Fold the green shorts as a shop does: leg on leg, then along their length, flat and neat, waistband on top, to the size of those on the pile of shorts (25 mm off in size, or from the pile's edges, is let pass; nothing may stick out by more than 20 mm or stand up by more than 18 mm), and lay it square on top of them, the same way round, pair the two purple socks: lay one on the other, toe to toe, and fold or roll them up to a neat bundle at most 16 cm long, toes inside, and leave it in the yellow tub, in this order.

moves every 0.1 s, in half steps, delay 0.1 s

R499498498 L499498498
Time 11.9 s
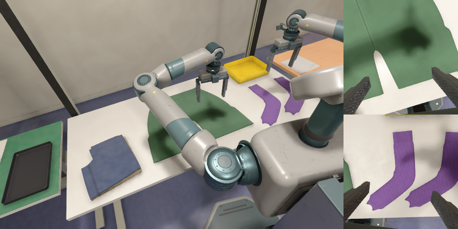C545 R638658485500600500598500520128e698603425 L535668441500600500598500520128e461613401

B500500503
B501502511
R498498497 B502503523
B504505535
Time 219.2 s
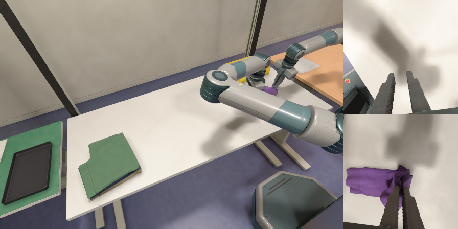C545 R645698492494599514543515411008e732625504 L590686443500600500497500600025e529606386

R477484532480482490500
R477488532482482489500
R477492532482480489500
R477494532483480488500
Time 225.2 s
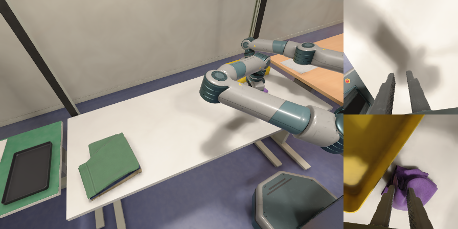C545 R623709524519592466572464441026e670638486 L589686443500600500497500600025e529606385

R503458500521494514500
R502456499524490515500
R502458496524488515500
R502464493520490513500
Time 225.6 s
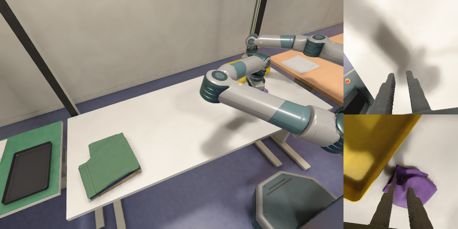C545 R623703525514596477576475440026e687632495 L590686443500600500497500600025e529606385

R504472495516492511500
R504482495
hold
hold
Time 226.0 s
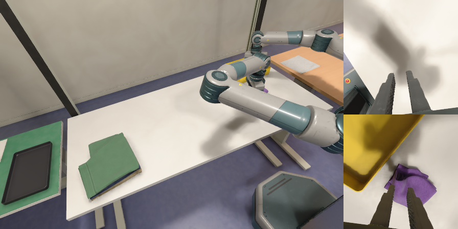C545 R623698524509599488580486442026e696628499 L590686443500600500497500600025e529606385

hold
hold
R503498498500496500540
R505498496501490502540
R505498494501480502540
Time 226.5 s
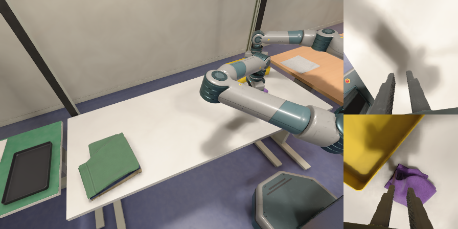C545 R623698524508599488580486442037e696628499 L590686443500600500497500600025e529606385

R507498492501472504540
R507498490502464506540
R509498488502460506521
R509496486502456506500
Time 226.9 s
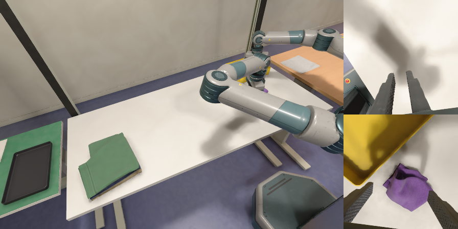C545 R624698523508599490587488453114e698628499 L590686443500600500497500600025e529606385

R510496487502454506500
R509496486502454506500e518494504
R508498487502454506500
R508496487505454506500
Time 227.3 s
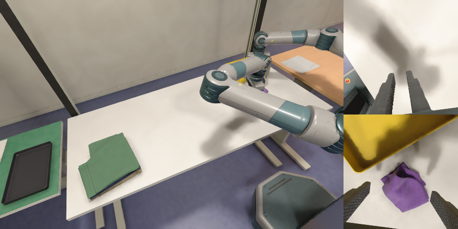C545 R625698521507600493597492476126e702627500 L590686443500600500497500600025e529606385

R509498488505454506500
R510496487502454506500
R508498487502456506500
R508496487502456506500
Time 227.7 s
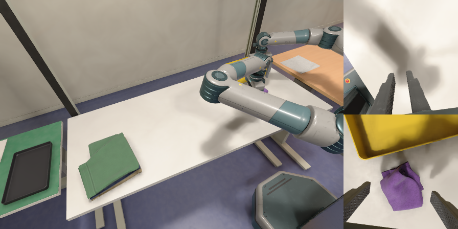C545 R626698519505600497600496504126e706626502 L590686443500600500497500600025e529606385

R508498487502456506500
R508496487502456506500
R509498488502460506500
R506498491502470503500
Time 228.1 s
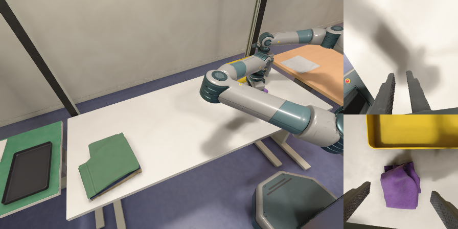C545 R627697518502600499597498525126e709626502 L590686443500600500497500600025e529606385

R504498492502478503500
hold
hold
hold
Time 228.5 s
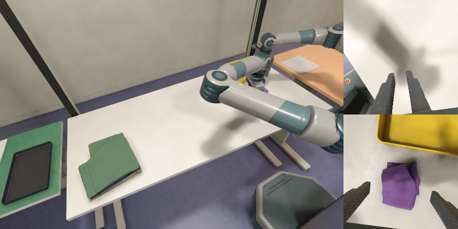C545 R627697517500600500592500539126e711627502 L590686443500600500497500600025e529606385

hold
R503504498
R503512498
R503524498
R503534498
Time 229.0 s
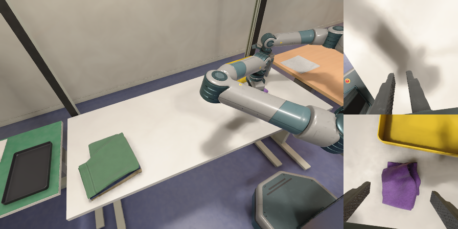C545 R627698516500600500592500540126e711627503 L590686443500600500497500600025e529606385

R503540498
R503542498
R503544498
R503546498
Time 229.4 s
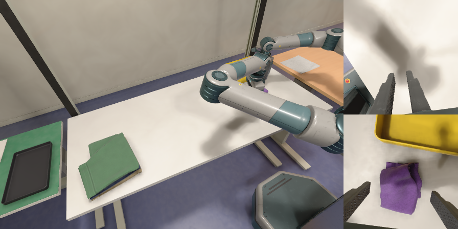C545 R627705516500600500592500540126e711631503 L590686443500600500497500600025e529606385

R503546498
R502546499
R502546499
R502544499
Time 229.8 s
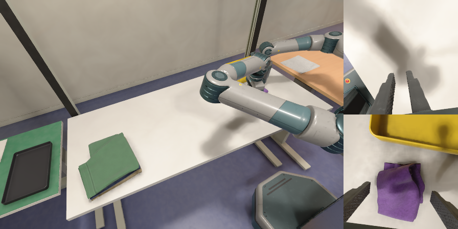C545 R628713516500600500592500540126e711636502 L590686443500600500497500600025e529606385

R502536499
R502526499
R502514499
hold
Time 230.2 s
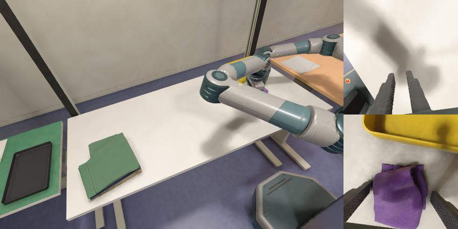C545 R628718516500600500592500540126e711638502 L590686443500600500497500600025e529606385

hold
hold
R502498499500500500497
hold
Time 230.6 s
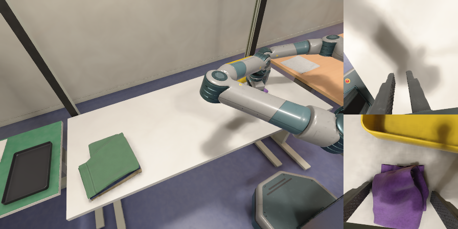C545 R628719516500600500592500540124e711639502 L590686443500600500497500600025e529606385

R502498499500500500497
R503498498500500500497
R503498498500500500497
R503498498500500500497
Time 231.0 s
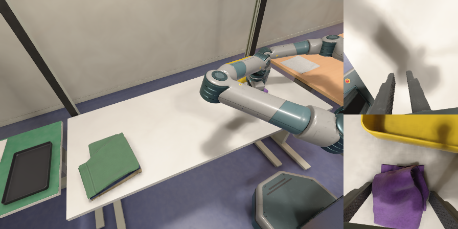C545 R628719516500600500592500540118e711639502 L590686443500600500497500600025e529606385

R502498499500500500497
R502498499500500500497
R502498499500500500497
R502498499500500500497
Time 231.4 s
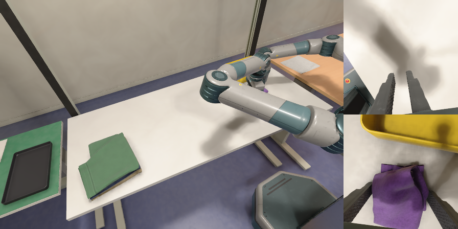C545 R628719516500600500592500540112e711639502 L590686443500600500497500600025e529606385

R502498499500500500497
R502498499500500500497
R502498499500500500497
R502498499500500500497
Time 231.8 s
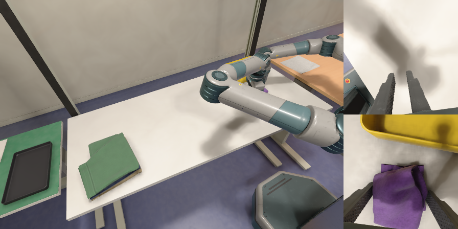C545 R628719516500600500592500540106e711639502 L590686443500600500497500600025e529606385

R502498499500500500497
R500498497500500500497
R500498497500500500497
R502498499500500500497
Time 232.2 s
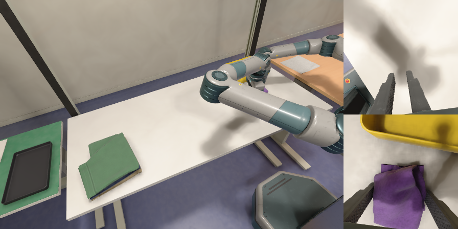C545 R628719516500600500592500540100e711639502 L590686443500600500497500600025e529606385

R502498499501500502497
R502498499501500502497
R502498499500500500497
R502498499500500500497
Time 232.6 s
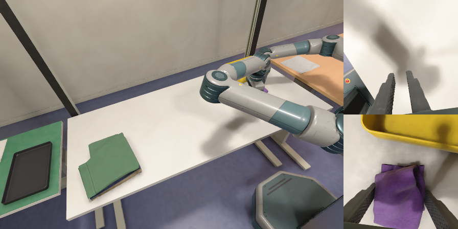C545 R628719516500600500592500540094e711639502 L590686443500600500497500600025e529606385

R502498499500500500497
R502498499500500500497
R502498499500500500497
R502498499500500500497
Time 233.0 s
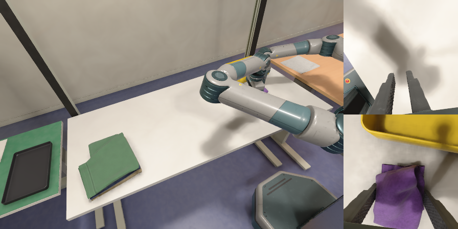C545 R628719516500600500592500540088e711639502 L590686443500600500497500600025e529606385

R502498499500500500497
R502498499500500500497
R502498499500500500497
R502498499500500500497
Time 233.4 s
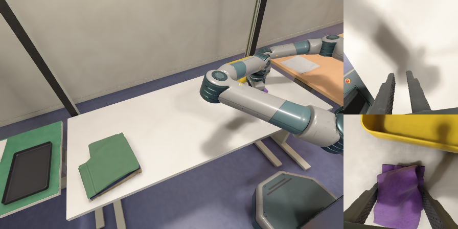C545 R628719516500600500592500540082e711639502 L590686443500600500497500600025e529606385

R502498499500500500497
R502498499500500500497
R502498499500500500497
R502498499501500502497
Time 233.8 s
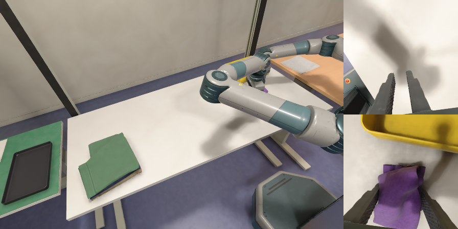C545 R628719516500600500592500540077e711639502 L590686443500600500497500600025e529606385

R502498499501500502497
R503498498500500500497
R503498498500500500497
R500498497500500500497
